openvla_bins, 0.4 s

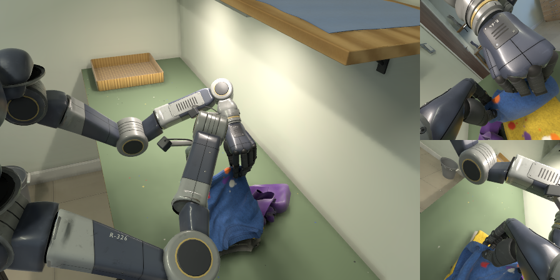R -40 110 926, 1 89 46, -26 -44 86, 2, tips 15 32 125, 24 49 125, 3 50 126, -13 47 122, -28 49 109. L 74 93 958, 6 92 39, -35 -34 87, 4, tips 14 -34 125, 19 -53 126, 4 -52 126, -13 -48 122, -28 -49 110. Base. Camera 1563, 1 -83 -56

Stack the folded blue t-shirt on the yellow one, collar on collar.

122 135 155 118 130 125 0 128 128 128 128 128 128 128 128 128 128 128 128 128 128 128 122 135 155 122 130 126 0 128 128 128 128 128 128 128 128 128 128 128 128 128 128 128 128 128 128
